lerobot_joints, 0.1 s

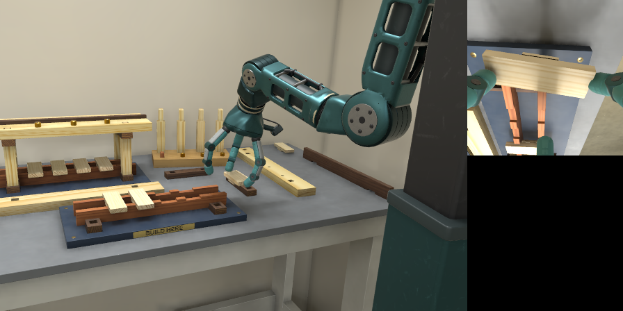R joints -29 2 105 -16 -74 -128, 411 195 100, -3 28 -96, -95 29 11, 91, tips 0 -60 153, 47 27 153, -41 23 153. Torso joints 811. Base. Camera -519 445 425, 92 -26 -28, -26 -97 5
{"j1.pos": -29.3, "j2.pos": 2.5, "j3.pos": 104.6, "j4.pos": -15.9, "j5.pos": -74.5, "j6.pos": -127.9, "grip.pos": 61, "thumb_x.pos": 0.0, "thumb_y.pos": -60.5, "thumb_z.pos": 152.7, "index_x.pos": 46.7, "index_y.pos": 26.9, "index_z.pos": 152.8, "middle_x.pos": -40.5, "middle_y.pos": 23.4, "middle_z.pos": 152.7, "t1.pos": 810.9, "forward.pos": 0.0, "left.pos": 0.0, "turn_left.pos": 0.0}

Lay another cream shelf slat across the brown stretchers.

{"j1.pos": -38.3, "j2.pos": 6.4, "j3.pos": 101.1, "j4.pos": -19.8, "j5.pos": -75.2, "j6.pos": -120.2, "grip.pos": 51, "thumb_x.pos": 0.0, "thumb_y.pos": -50.9, "thumb_z.pos": 152.6, "index_x.pos": 37.5, "index_y.pos": 20.8, "index_z.pos": 152.4, "middle_x.pos": -39.0, "middle_y.pos": 22.4, "middle_z.pos": 152.5, "t1.pos": 811.0, "forward.pos": 0.1, "left.pos": 0.0, "turn_left.pos": 0.0}
